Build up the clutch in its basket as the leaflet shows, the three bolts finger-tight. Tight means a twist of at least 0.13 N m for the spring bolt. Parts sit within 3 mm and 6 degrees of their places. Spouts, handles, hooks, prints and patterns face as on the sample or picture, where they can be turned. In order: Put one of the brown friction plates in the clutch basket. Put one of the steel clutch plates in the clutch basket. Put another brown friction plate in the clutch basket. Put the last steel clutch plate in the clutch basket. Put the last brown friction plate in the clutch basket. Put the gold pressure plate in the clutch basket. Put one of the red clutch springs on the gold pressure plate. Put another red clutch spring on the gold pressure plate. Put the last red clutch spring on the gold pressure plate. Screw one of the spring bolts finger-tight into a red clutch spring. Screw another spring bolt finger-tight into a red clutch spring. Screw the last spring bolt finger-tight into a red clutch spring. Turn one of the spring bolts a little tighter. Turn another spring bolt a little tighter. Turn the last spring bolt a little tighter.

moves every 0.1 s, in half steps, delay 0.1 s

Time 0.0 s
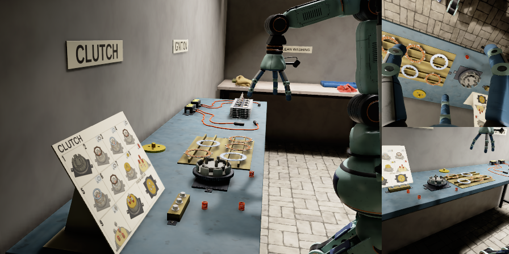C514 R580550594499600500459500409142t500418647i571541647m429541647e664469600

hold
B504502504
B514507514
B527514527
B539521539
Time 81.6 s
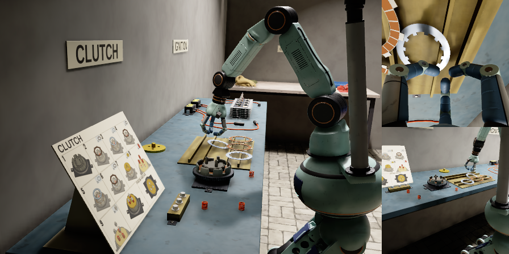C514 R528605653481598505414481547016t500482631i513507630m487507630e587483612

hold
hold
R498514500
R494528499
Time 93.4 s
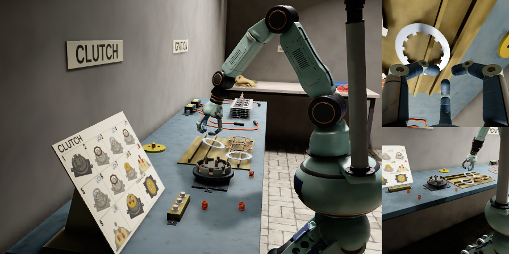C514 R522604651472596507410471532024t500480632i517510633m482510632e588482611

R489532502
R491530502
R493522503
R496516501
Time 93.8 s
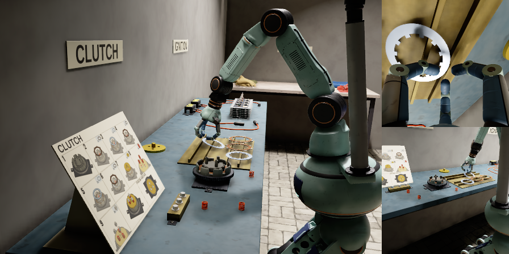C514 R520610651472596507410471533024t500480632i517510633m482510632e583486613

hold
R500502500
hold
hold
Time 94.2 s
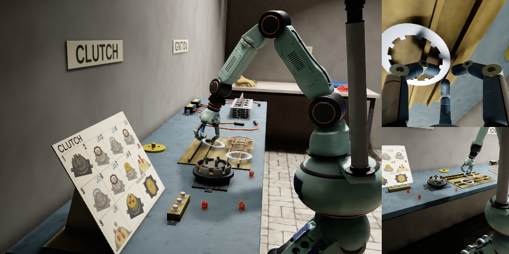C514 R520612652472596507410471533024t500480632i517510633m482510632e582487614

Rt500504500i496497500m504498500
hold
Rt500504500i496497500m504498500
Rt500504500i495497500m504497500
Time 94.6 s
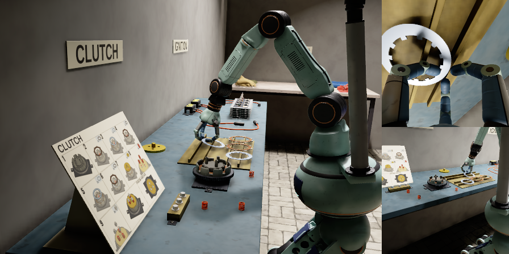C514 R520612652472596507410471533019t500483633i515509633m485509633e582487614

Rt500504500i495497500m504497500
Rt500504500i495497499m500499500
Rt500499500i494496498m499500499
Ri494495498
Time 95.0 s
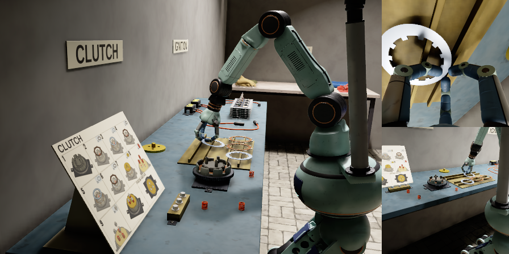C514 R520612652472596507410471533013t500486633i512508635m487508634e582487614

Ri494495498
Ri494495498
Rt500503498i496497496m503498498
Rt500505497i495496494m505497497
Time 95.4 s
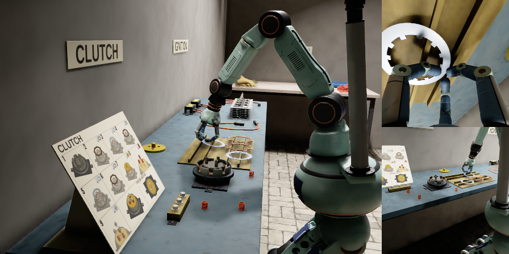C514 R520612652472596507410471533012t500484633i508506635m486508633e582487614

hold
hold
hold
hold
